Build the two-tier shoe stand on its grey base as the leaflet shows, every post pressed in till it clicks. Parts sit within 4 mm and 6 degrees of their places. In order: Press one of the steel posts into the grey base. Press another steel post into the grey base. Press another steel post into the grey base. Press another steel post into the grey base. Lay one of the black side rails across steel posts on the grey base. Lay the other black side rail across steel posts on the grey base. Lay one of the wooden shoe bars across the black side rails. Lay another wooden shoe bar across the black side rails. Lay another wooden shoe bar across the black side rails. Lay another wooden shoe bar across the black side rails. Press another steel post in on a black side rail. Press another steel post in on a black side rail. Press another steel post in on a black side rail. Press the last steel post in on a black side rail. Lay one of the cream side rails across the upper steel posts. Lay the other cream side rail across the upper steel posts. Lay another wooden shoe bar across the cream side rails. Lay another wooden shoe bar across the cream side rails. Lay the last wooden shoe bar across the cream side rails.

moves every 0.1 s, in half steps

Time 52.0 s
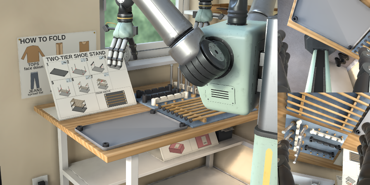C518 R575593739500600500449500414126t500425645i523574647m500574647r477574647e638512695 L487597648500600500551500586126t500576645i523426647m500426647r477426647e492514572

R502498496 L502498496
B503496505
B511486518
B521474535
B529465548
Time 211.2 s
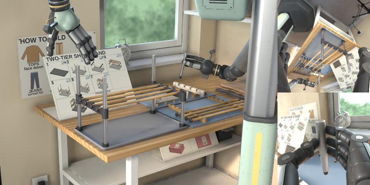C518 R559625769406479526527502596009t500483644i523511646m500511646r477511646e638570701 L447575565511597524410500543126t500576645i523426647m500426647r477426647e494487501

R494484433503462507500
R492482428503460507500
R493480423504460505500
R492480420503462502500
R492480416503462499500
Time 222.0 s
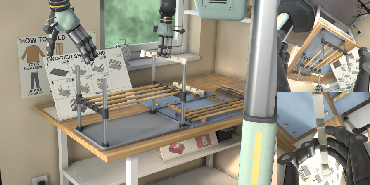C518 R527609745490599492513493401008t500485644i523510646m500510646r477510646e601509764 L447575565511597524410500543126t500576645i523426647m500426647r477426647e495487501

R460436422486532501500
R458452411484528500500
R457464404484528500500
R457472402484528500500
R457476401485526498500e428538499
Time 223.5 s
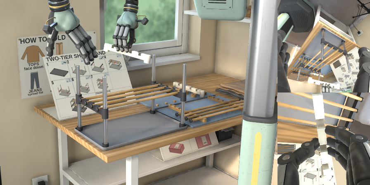C518 R483591670485596478441473423008t500485644i523510646m500510646r477510646e531511747 L447575565511597524410500543126t500576645i523426647m500426647r477426647e495487501

R430500414504524489500e391462397
R429502416506522490500e403470390
R428502417508522491500e414470378 Le495500504
R432506419509522489500t500526486r500483492e427458370
R430508423512520488500e436460354
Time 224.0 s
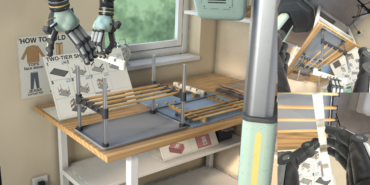C518 R463592648492599488424486437008t500485644i523510646m500510646r477510646e505501716 L447575565511597524410500543126t500576645i523426647m500426647r477426647e495487501

R435512433516516489500e451474345 Le496502502
R454512452515510490500e469488369
R475508476513506494500e486490407
R491502495e494496452
hold
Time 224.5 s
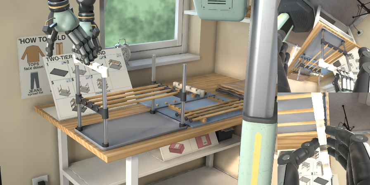C518 R451595636500600500418500443008t500485644i523510646m500510646r477511646e498497688 L447575564511597524409500543126t500576645i523426647m500426647r477426647e495487501

R504498505
hold
hold
R503502499497500505500
R503506502492502509500r500482491
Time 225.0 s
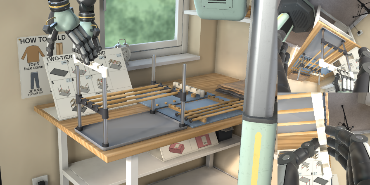C518 R451595637498600499418498443008t500485644i523510646m500510646r477511646e498497690 L447575564511597524410500543126t500576645i523426647m500426647r477426647e495487501

R505510508489502510500
R507514509489502510500
R504518505
R502522501
R503528499
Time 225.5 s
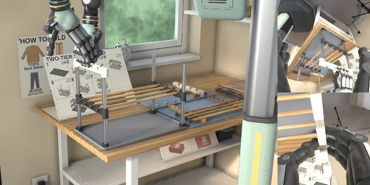C518 R451599638492599492417489445008t500484644i523509645m500510646r477511646e499500698 L447575565511597524410500543126t500576645i523426647m500426647r477426647e495487501

R503528499
R503514499
hold
hold
hold
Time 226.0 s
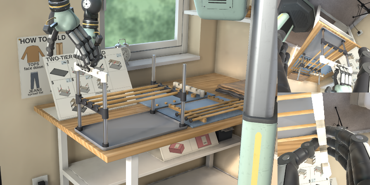C518 R451602637492599492418489444008t500485644i523510646m500510646r477510646e499502697 L447575565511597524409500543126t500576645i523426647m500426647r477426647e495487501

hold
R503504502500502500500t500520491i500488495m500488495r500486494
R503502502t500507497i500496498m500496498r500495498
Rt500499500i500501500m500501500r500501500
hold
